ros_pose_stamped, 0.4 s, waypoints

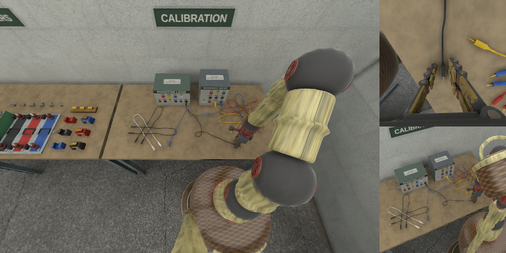R 353 -162 27, 0 0 -100, 90 -44 0, 30. Base. Camera 41 183 925, 46 -5 -88, -10 -100 0
pose: {position: {x: 0.3527, y: -0.1623, z: 0.0275}, orientation: {x: -0.850, y: -0.528, z: 0.000, w: 0.001}}
gripper: {position: 0.0295}
base: {forward: 0.0000, left: 0.0000, turn_left: 0.000}

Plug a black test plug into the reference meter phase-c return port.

pose: {position: {x: 0.3521, y: -0.1622, z: 0.0179}, orientation: {x: -0.850, y: -0.528, z: 0.000, w: 0.001}}
gripper: {position: 0.0220}
